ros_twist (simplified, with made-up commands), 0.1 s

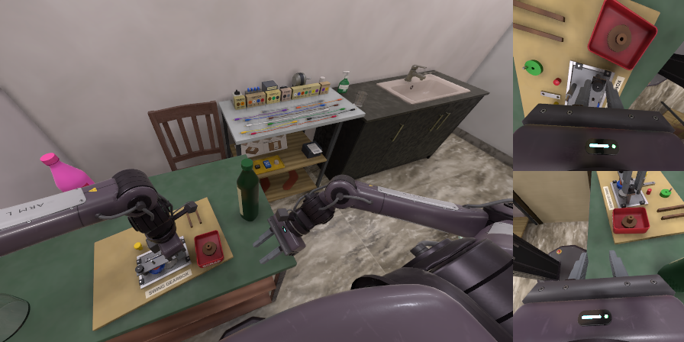R 321 -132 91, 1 77 -64, 100 -1 0, 40. L 430 93 73, 0 0 -100, -96 -26 0, 27. Base. Camera 128 -33 668, 62 -27 -73, -40 -92 0

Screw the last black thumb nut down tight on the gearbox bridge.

right_twist: {linear: {x: 0.000, y: 0.000, z: 0.000}, angular: {x: 0.00, y: 0.00, z: 0.00}}
right_gripper: {position: 0.040}
left_twist: {linear: {x: 0.004, y: 0.000, z: 0.001}, angular: {x: 0.01, y: 0.00, z: 2.25}}
left_gripper: {position: 0.027}
cmd_vel: {linear: {x: 0.000, y: 0.000}, angular: {z: 0.00}}
